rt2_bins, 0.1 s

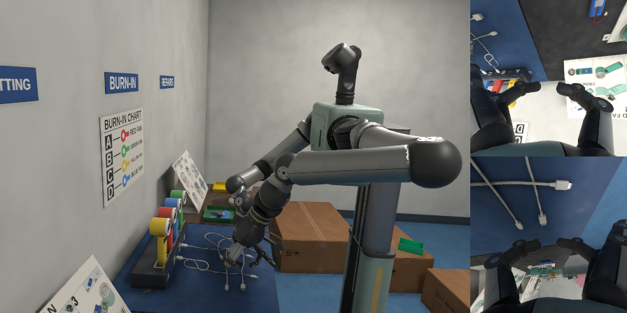R 375 154 71, -8 45 -89, -100 -1 9, 22, tips 0 -21 129, 23 100 131, 0 19 131, -23 100 131. L 426 420 252, 44 -12 -89, 26 97 0, 23, tips 0 21 129, 23 -102 129, 0 -19 131, -23 -101 131. Base. Camera 403 1210 724, 3 -97 -23, -100 -4 5

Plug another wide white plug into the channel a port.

0 129 128 121 127 129 128 209 128 128 128 128 128 128 128 128 128 128 128 128 128 128 128 128 128 128 209 128 128 128 128 128 128 128 128 128 128 128 128 128 128 128
